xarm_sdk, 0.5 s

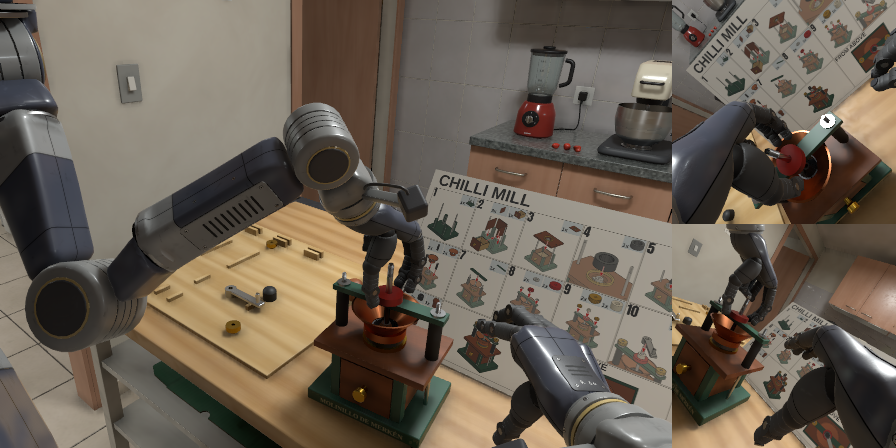R 580 -141 1034, 5 66 -75, 26 72 64, 96, tips 15 -12 123, 21 106 124, 4 106 125, -13 107 122, -28 104 102. L 528 20 1060, 1 1 -100, -91 -42 -1, 47, tips 15 -16 125, 24 -78 126, 6 -77 125, -10 -41 61, -22 -40 55. Base. Camera 269 -473 1392, 31 86 -40, 94 -33 3
right.set_servo_cartesian([580.1, -141.0, 1033.8, 139.5, -7.6, 166.7])
right.set_gripper_position(850)
right.move_thumb(14.9, -12.0, 123.1)
right.move_index(21.1, 105.7, 124.2)
right.move_middle(3.9, 106.3, 125.3)
right.move_ring(-12.5, 106.7, 121.6)
right.move_little(-28.1, 104.4, 102.2)
left.set_servo_cartesian([527.7, 20.4, 1060.3, -179.4, 0.2, -65.4])
left.set_gripper_position(413)
left.move_thumb(14.8, -15.7, 124.7)
left.move_index(24.2, -77.6, 125.9)
left.move_middle(6.0, -77.1, 125.4)
left.move_ring(-10.2, -41.2, 60.9)
left.move_little(-21.9, -39.9, 55.2)
base.move(0.0, 0.0, 0.0)

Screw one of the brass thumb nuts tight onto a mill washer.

right.set_servo_cartesian([580.2, -141.1, 1033.8, 139.6, -7.6, 166.7])
left.set_servo_cartesian([527.8, 20.9, 1072.7, -179.4, 0.2, -65.4])
left.set_gripper_position(418)
left.move_thumb(15.1, -15.7, 124.7)
left.move_index(24.2, -77.9, 125.9)
left.move_middle(6.0, -77.3, 125.3)
left.move_ring(-10.2, -41.0, 64.9)
left.move_little(-20.9, -39.7, 58.9)
